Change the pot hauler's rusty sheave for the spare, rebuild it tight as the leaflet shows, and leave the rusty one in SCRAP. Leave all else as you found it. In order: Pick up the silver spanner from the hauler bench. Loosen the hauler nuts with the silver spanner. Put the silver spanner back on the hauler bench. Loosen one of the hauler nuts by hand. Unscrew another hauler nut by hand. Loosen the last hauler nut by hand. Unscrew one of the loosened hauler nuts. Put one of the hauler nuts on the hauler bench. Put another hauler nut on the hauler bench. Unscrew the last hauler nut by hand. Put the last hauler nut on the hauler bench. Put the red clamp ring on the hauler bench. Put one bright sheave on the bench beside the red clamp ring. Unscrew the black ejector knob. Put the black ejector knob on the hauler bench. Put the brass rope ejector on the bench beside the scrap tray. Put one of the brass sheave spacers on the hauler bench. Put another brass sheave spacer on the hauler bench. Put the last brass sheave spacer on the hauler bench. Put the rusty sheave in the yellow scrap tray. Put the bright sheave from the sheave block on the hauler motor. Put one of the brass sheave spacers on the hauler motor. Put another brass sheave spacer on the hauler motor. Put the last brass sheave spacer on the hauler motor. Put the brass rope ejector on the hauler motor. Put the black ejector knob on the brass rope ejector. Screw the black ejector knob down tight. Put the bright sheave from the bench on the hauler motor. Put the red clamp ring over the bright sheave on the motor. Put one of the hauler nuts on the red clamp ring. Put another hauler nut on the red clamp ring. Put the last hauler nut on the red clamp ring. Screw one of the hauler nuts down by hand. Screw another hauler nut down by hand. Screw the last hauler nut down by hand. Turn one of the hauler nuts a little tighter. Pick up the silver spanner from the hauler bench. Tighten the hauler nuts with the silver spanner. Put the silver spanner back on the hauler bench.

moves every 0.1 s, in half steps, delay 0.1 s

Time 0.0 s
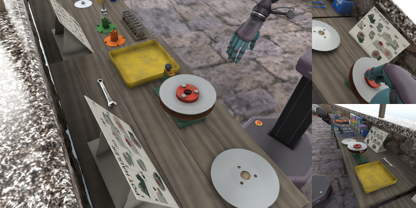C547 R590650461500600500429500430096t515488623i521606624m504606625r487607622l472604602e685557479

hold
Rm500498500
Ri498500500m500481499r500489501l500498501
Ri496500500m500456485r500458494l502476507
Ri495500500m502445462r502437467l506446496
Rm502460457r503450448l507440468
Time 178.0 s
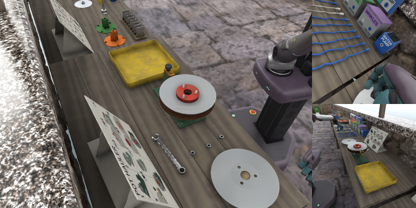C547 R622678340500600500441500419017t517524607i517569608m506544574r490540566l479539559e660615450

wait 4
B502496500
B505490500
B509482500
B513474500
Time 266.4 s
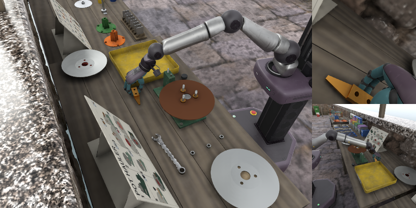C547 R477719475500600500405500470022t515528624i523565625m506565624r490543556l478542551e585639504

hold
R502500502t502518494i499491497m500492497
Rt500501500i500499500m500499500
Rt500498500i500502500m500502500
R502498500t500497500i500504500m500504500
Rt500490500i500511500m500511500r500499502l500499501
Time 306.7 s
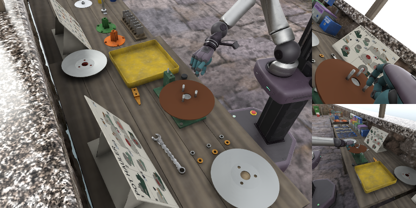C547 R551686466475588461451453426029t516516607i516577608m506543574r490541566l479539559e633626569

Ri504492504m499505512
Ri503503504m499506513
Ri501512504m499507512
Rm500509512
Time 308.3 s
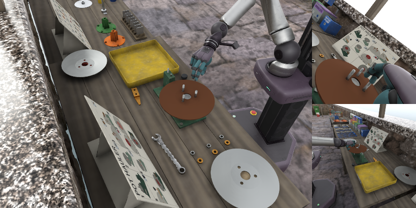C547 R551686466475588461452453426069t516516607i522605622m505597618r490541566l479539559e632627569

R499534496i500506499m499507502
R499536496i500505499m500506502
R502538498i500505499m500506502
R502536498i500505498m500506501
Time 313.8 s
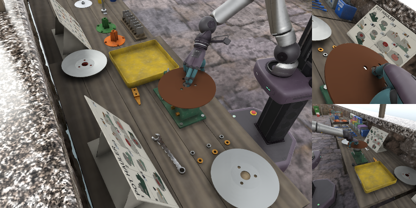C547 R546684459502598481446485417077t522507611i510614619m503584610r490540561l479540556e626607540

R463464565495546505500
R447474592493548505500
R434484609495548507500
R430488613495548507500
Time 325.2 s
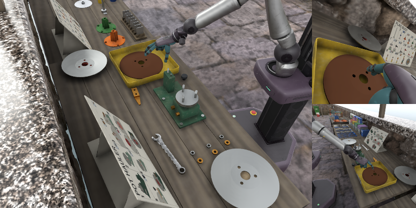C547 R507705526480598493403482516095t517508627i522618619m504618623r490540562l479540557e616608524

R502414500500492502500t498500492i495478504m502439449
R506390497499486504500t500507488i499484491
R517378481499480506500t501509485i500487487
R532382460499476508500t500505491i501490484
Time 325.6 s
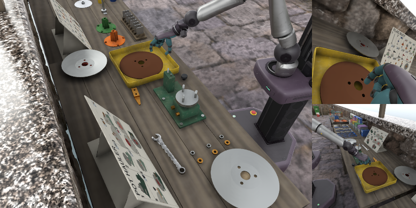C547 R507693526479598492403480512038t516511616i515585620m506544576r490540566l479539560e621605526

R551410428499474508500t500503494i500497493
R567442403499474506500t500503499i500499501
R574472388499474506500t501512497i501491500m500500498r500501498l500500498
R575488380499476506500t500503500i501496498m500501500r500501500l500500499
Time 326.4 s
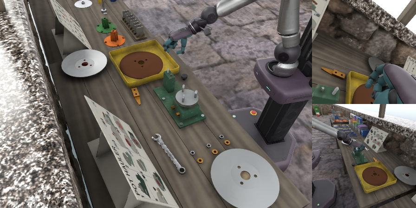C547 R522678495475596486405473487023t516520607i516574608m506543573r490540565l478539559e639597524

R517500363497476507500i500502500
R521498360497478507500
R528498355499478506500
R534498354499478506500
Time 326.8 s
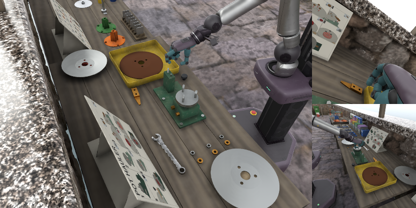C547 R524678474474595482408470476029t515516607i516578608m506543574r490540566l478539559e637597519

R540498355499480506500
R545498358499480506500
R551498361499482506500
R555498363499480506500
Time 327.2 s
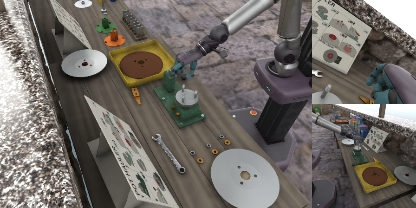C547 R529678451473594479412467466029t515516607i516578608m506543574r490540566l478539559e636596510

R562498366499482506500
R569498368499482506500
R575498371499482506500
R582498374499482506500
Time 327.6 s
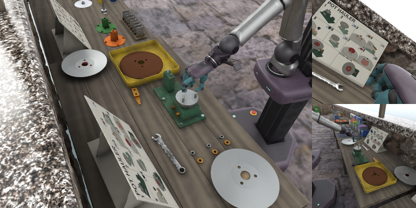C547 R540678428472593476417464457029t515516607i516578608m506543574r490540566l478539559e640596496

R588498377497482505500
R595498380497482505500
R603498389499480504500
R610498398499480506500
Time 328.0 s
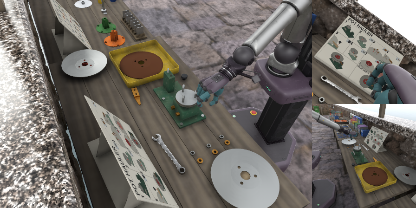C547 R551678411472592473422462450029t515516607i516578608m506543574r490540566l478539559e645596488

R619498411499480506500
R629498423499480506500
R636498440499480506500
R642500451499480506500
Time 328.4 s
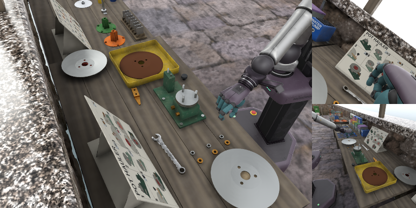C547 R569678396472591470429459443029t515516607i516578608m506543574r490540566l478539559e655596482

R639502456499478506500
R632510455499476506500
R611532446499474506500
R585560441499474506500
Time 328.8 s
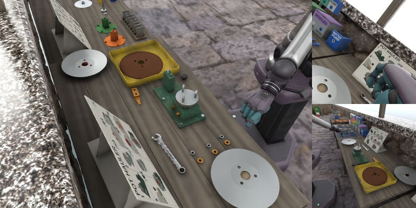C547 R589679389472590466438456435029t515516607i516578608m506543574r490540566l478539559e667596481

R555588452499474506500
R529604471499478506500
R514598489499482504500
R506580499498488502500
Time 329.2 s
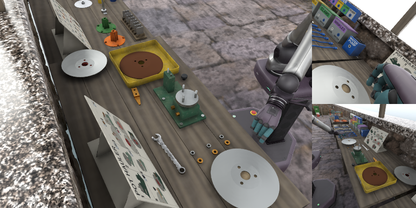C547 R598694381473589462449454427029t515516607i516578608m506543574r490540566l478539559e663600472

R502550502498492500500
hold
hold
hold
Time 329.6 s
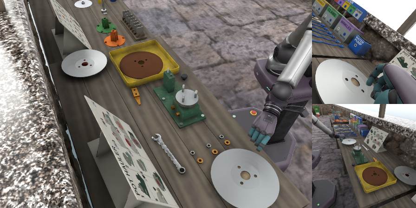C547 R598700381475589461452453426029t515516607i516578608m506543574r490540566l478539559e660602468

hold
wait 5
Ri505492505m500497505
Rm500502510
Ri504495505m499505512
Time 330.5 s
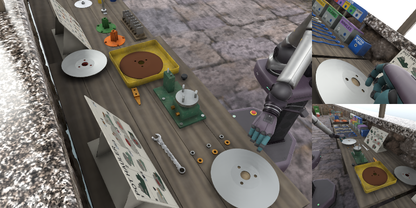C547 R598700381475589461452453426027t515516607i519574611m506542577r490540566l478539559e660602468

Ri501510504m499506512
Ri500513504m499508512
Ri500512503m500509512
Ri500508503m500511511
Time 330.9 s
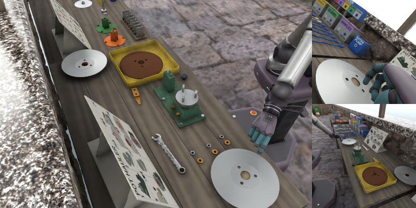C547 R598700381475589461452453426036t515516607i521583617m505552596r490540566l478539559e660602468

Ri500506503m500512510
Ri500506502m500514509
Ri500507502m500515508
Ri500507501m500516507
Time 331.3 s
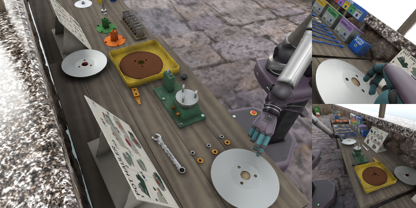C547 R598700381475589461452453426049t515516607i521592620m505569608r490540566l478539559e660602468

Ri501507501m500517506
Ri501507501m500518504
Ri501506501m499515503
R498500502i500506500m499511503
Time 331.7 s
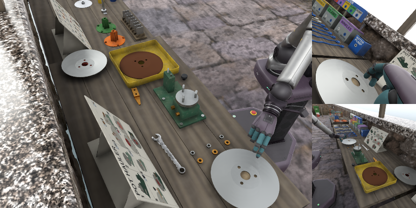C547 R598700381475589461452453426063t515516607i522601622m505588615r490540566l478539559e660602468

R498510502i500507499m500508503
R498522500i500507499m500506503
R500530498i500507499m500506503
R500534498i500506499m500506502
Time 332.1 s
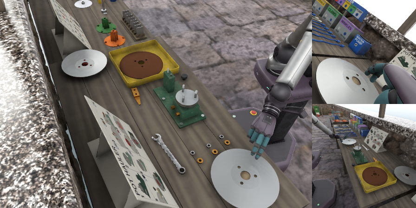C547 R598702381475588461452453426073t515516607i522610621m504600619r490540566l478539559e660602467

R500536498498498502500i500507498m500507502
R500536500i501508497m500507502e499522462
R500538502m500507501
R500538502500500500500i500503498m500507501
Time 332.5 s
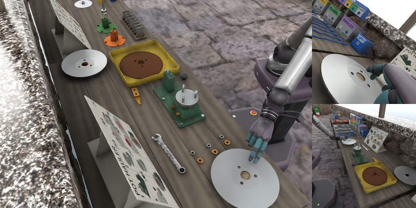C547 R598708380474588460453453426083t515516607i523619618m504609622r490540566l478539559e659605462

R498538498m500507500
R495534495m500507500
R489524486m500507500
R484514476m500506500
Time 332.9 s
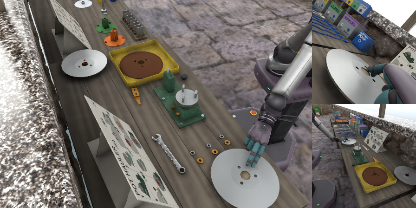C547 R597714379474588461453453426088t515516607i522619618m504619622r490540566l478539559e658609455

R480504469m500504500
R478500467502500500500
R484496476507500495500
R491496485514500489500
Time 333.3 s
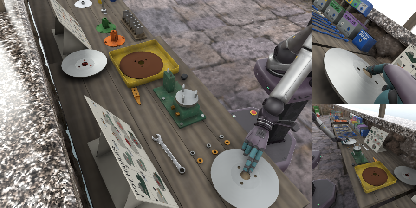C547 R594715375475589461453453425090t515516607i522619618m504623622r490540566l478539559e656611453

R497494494526500483500
R499490496533500480500
R498482498540500475500
R496476499542500474500
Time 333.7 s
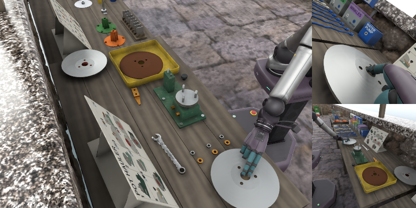C547 R594716374483595473449468420091t516515607i522619618m504624622r490540566l478539559e653610455

R496470501542500474500i501503498m500498500
R496470501540500475500i502507495m500496501
R498472502535500478500i502508494m499494502
R500478502528500483500i503508494m499492504
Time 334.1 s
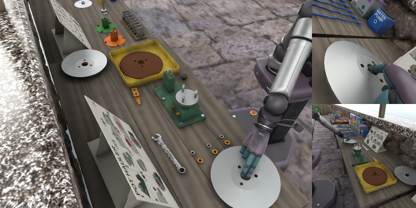C547 R594712374495600492446491416093t516515607i523622616m505625620r490540566l478539559e642607463

R503486504518500489500i502508494m498490505
Ri501504497m497488506
Ri499497502m497487506
Ri498495503m498487506
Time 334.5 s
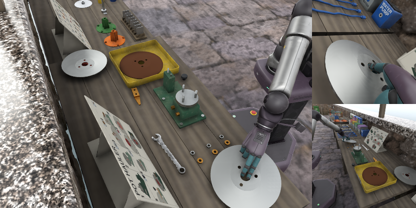C547 R594709374500600501446501416094t516516607i525626614m503624622r490540566l478539559e637607465

Ri498495503m499487505
Rm500488503
Rt500501500i494484508m500464501
Rt500504500i493477510m502428475r500500498l501500499
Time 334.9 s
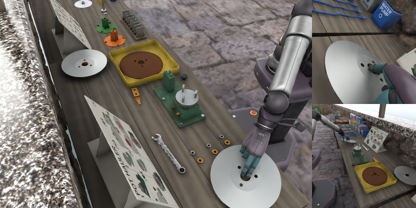C547 R594709374500600500446500416087t516516608i520620618m504617624r490540566l478539559e637607465

Rm502427451r500500497l501500498
Ri501485506l500500497
Rt496508497i505486506r500500498
hold
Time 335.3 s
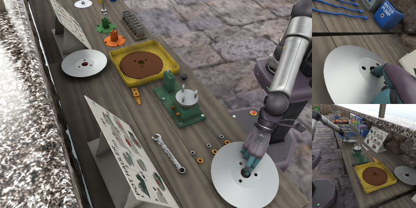C547 R594710374502600502447502415078t521508610i512616619m504586613r490540563l479539557e636607465

R499494504502502500500
Rt492512497i505483508r499501499
hold
hold
